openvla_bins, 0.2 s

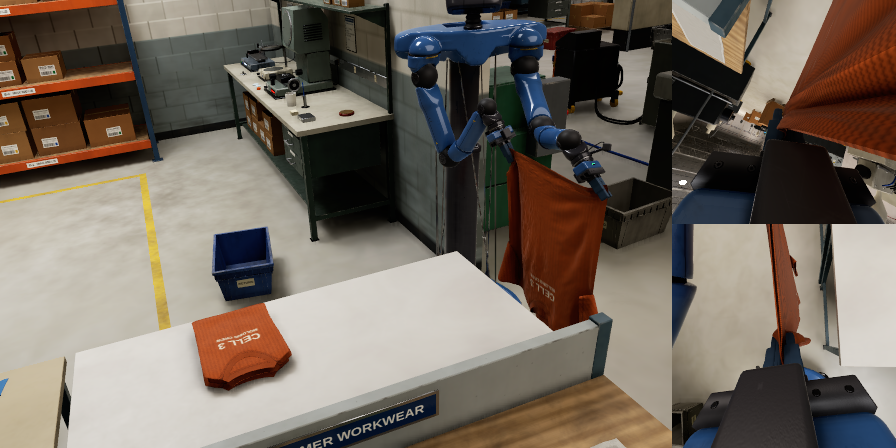R 684 -253 2172, 42 91 -6, -87 38 -32, 7. L 874 -92 1814, 39 86 -34, 79 -11 61, 7. Base. Camera 2022, -8 -89 -45

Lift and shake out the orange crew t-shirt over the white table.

129 138 138 148 146 114 0 112 142 132 128 134 110 0 128 128 128
